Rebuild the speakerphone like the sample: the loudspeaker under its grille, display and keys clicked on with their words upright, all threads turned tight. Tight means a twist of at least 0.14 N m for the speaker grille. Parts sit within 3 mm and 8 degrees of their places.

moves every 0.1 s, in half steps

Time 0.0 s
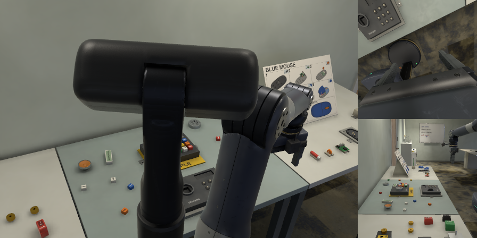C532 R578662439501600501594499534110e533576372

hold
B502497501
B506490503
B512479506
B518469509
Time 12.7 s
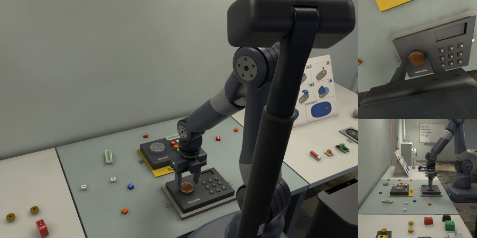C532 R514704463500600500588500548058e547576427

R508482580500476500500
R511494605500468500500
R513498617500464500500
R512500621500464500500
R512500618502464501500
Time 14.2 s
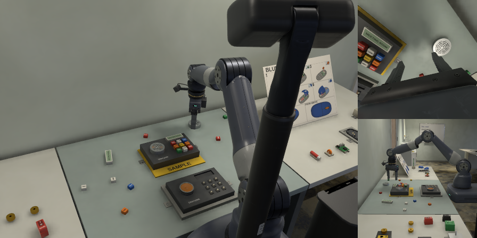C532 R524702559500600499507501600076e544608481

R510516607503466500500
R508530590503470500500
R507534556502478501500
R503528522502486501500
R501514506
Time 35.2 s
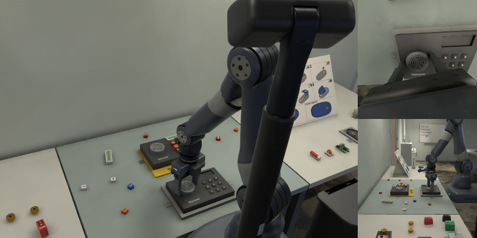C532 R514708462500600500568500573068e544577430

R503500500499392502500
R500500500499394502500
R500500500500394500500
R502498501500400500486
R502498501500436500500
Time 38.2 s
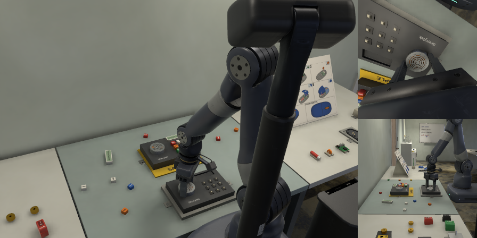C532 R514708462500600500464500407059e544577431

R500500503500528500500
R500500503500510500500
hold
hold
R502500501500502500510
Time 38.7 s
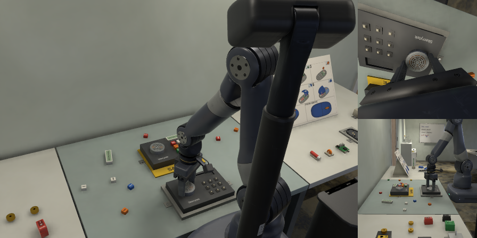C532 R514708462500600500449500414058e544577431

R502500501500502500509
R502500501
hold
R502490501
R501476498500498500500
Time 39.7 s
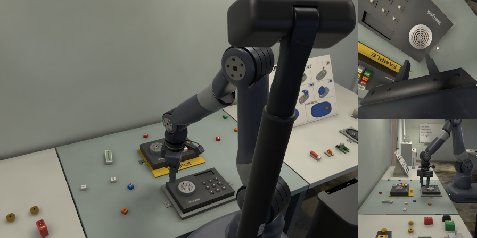C532 R503702470500600500483500401042e539578433

R395500570499408502500
R396500568499408502500
R394500567500408503500
R396500568500408503500
R395498570500406503500
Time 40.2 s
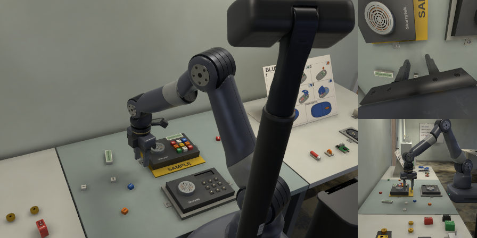C532 R470702490500600500571499429042e521591447

R397498567500408503500
R394500567502408501500
R402510563502412501500
R416524556500420503500
R441532540500436503500
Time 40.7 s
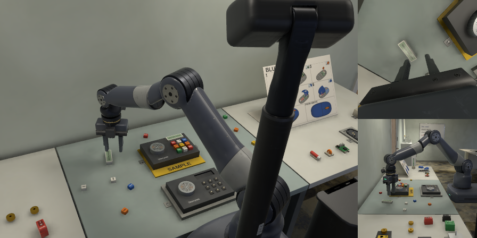C532 R444705507500600500600500504042e504612458

R471532521500458503500
R492522507502478501500
R500508500502492501500
R501500498
hold
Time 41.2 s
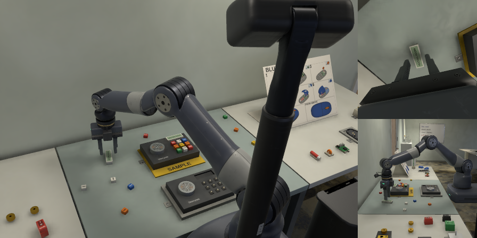C532 R440710510500600500597500525042e501618461

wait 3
R504496498
hold
hold
R503498500
hold
R503500500
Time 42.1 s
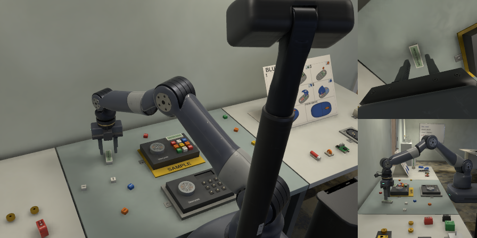C532 R440710510500600500597500525042e501618461

R501508498500502500500
R500518500500504500500
R500522500
R501520498500502500460
R504512498500500500460
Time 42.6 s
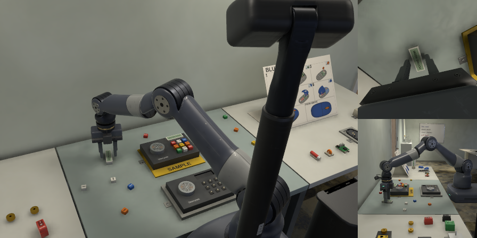C532 R439715510500600500597500523036e499620461

R503504500500500500464
hold
hold
hold
R504496498
R504484498500502500500
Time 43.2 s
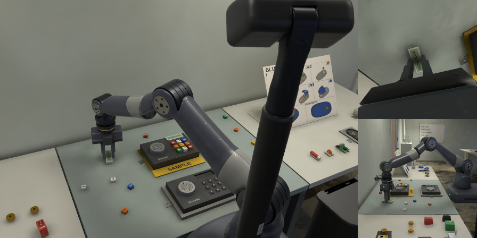C532 R440715510500600500597500523023e499621462

R507466498500508500500
R523444493500520500500
R550432485500532500500
R580440476500538500500
R600460469500540500500
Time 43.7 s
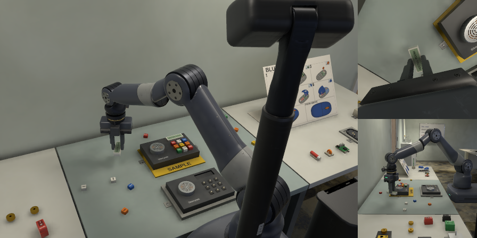C532 R452701506500600500600500497023e508607457

R613480466500542500500
R616492466498544499500
R616498466498544499500
R614498465500542500500
R615498463501542498500
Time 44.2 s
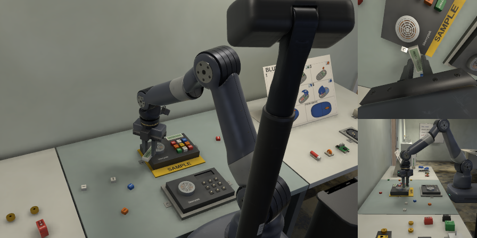C532 R483700497499600500591501457023e526589449

R617498464500542497500
R614500465498542499500
R616500466500544500500
R617498464500544500500
R611500465498540499500
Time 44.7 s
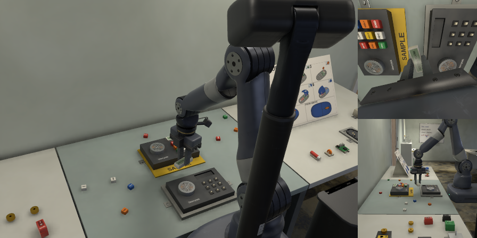C532 R514700487499600500566501425023e544579439

R603508469500538497500
R588516475500534497500
R558524484501526498500
R526526493500516500500
R507516498
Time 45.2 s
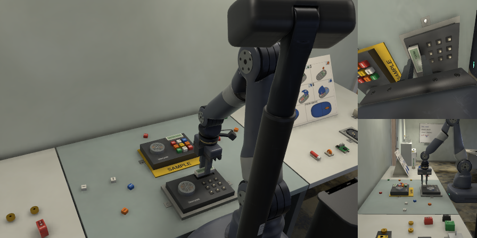C532 R531705482500600500546500411023e551577437

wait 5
R500500500
hold
R500500500
hold
hold
R502504501500502500500
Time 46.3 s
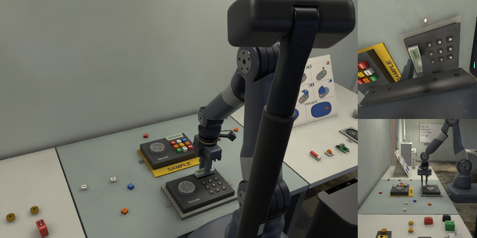C532 R531705483500600500546500411023e550577438

R503506500
R503508500
R503510500
hold
hold
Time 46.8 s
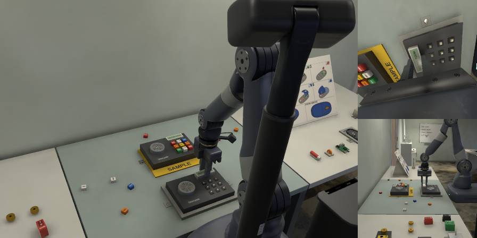C532 R531707483500600500545500411023e550578440

hold
R500504500
R500508500
R500510500
R501514498
R503520500
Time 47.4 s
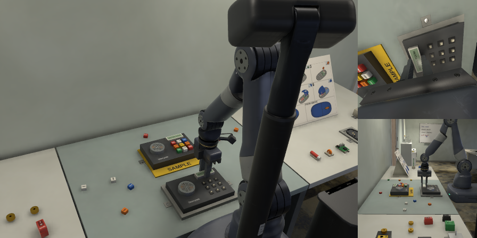C532 R531708483499600500545500411023e549579441

R503524500
R502524501
hold
hold
R500510500
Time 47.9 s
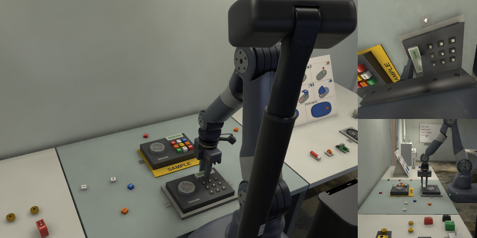C532 R531709483499600500545500411023e549579441

R500498500
R502494501
hold
hold
R501496498501502498510
R501496498500502500507
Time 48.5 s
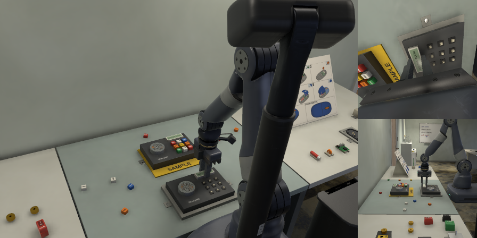C532 R531708483500600500545500411025e549579440

R502496501498500499500
R502498501
R500498500
R500486500500498500500
R495472506502496501504
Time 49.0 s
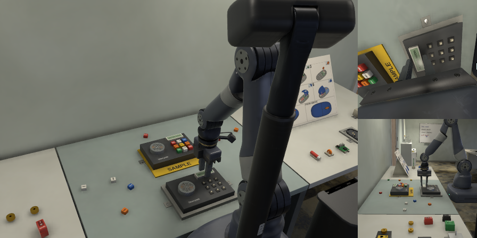C532 R531707483500600500545500411030e550578439

R474472530502486501500
R449480559500474500500
R430492580498468499500
R424498588500464500500
R420500592499462502500
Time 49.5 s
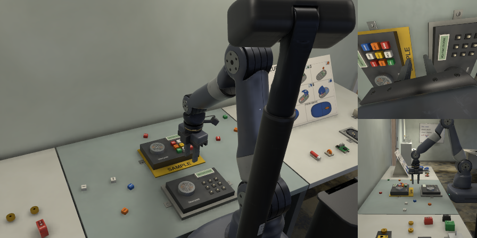C532 R516702499501600500565500424034e543582447

R423500589499464502500
R423500589502466501500
R420500590502464501500
R421500591502464501500
R421500591502464501500
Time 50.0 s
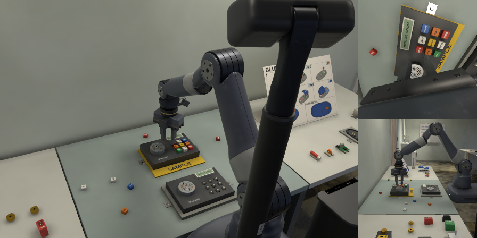C532 R495702524501600500587499450034e531596464

R420498592502464501500
R423500589500464503500
R432514581500466503500
R439526572502470501500
R461530543502478501500
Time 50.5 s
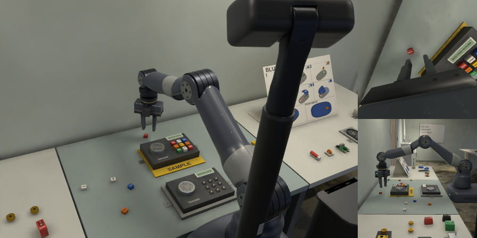C532 R475706547501600499598499481034e518621479

R482528519502486501500
R496516505
R502504501502498501500
R503498500
hold
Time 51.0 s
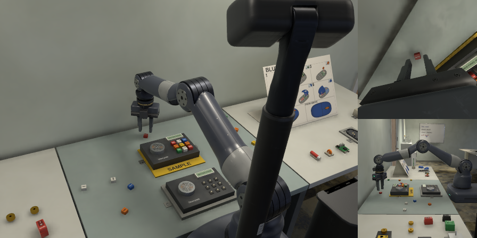C532 R473710549500600500599500488034e517626481

hold
hold
R501496498
R502496497
hold
R503498500
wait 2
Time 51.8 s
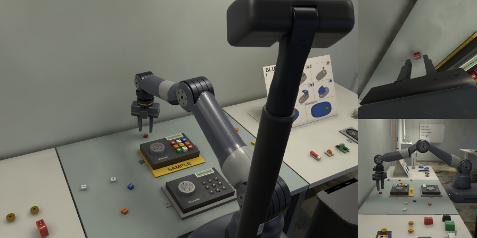C532 R473710549500600500599500487034e517626481

R501512498500502500500
R501526498500506500500
R503532500
R503530500500502500466
R501518498
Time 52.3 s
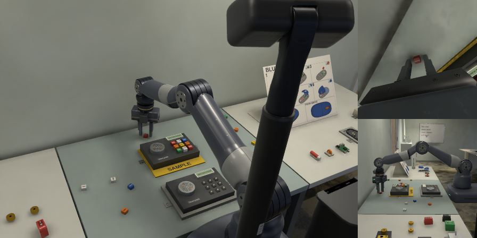C532 R473715549500600500599500485033e516629482

R501504498
hold
hold
hold
R501496498
R501484498502498501500
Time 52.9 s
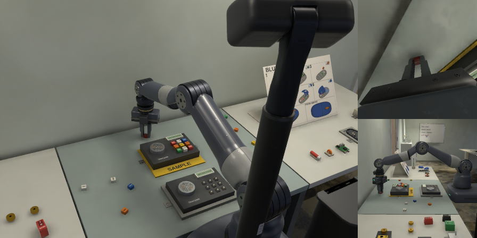C532 R473717549500600500599500485017e516629482

R505466494502496501500
R516442480500490500500
R531428461498486499500
R550436435500482500500
R564460415500480500500
